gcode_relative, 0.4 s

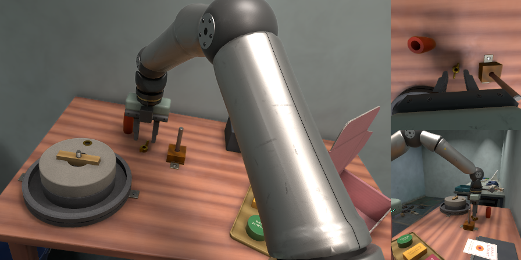R 622 269 848, 0 0 -100, 3 -100 0, 38. Camera -54 196 1363, 82 -7 -56, 4 -98 18

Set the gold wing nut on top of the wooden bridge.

G91 G1 X-1.2 Y-0.3 Z-24.2 A0.0 B0.0 C1.5 S37.7
